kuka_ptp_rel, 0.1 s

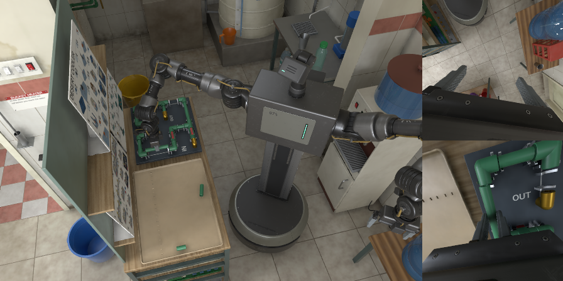R joints 76 102 -106 108 -60 -6 -31, 223 -636 87, 0 0 -100, -82 -57 0, 19. L joints -20 133 23 115 -68 34 138, 419 446 399, 0 0 -100, 0 100 0, 110. Torso joints 819. Camera 1038 70 1549, -53 -25 -81, -38 92 -3

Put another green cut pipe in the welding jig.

R: PTP_REL {A1 -0.30, A2 -0.27, A3 -0.59, A4 -0.22, A5 0.90, A6 -0.13, A7 -0.05}
R: GRIP(8.6)
